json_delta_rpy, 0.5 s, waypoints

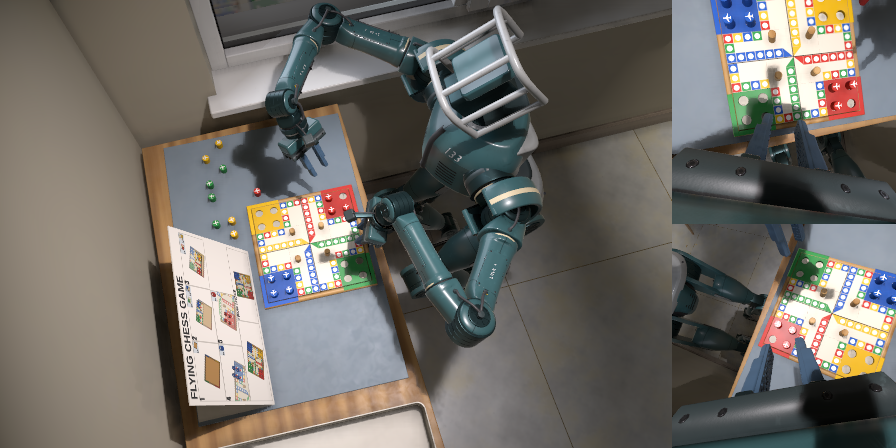R 425 -71 203, -25 45 -85, 88 47 -1, 30. L 373 121 149, 33 -18 -93, -44 -90 2, 29. Base. Camera 589 673 1576, -11 -38 -92, -95 31 -2

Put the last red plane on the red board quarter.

{"right": {"position": {"x": 90.3, "y": -88.9, "z": 55.5}, "rotation": {"roll": -2.8, "pitch": -1.6, "yaw": -42.9}}, "left": {"position": {"x": 94.6, "y": -113.3, "z": -17.5}, "rotation": {"roll": -1.1, "pitch": -2.6, "yaw": -5.7}}}
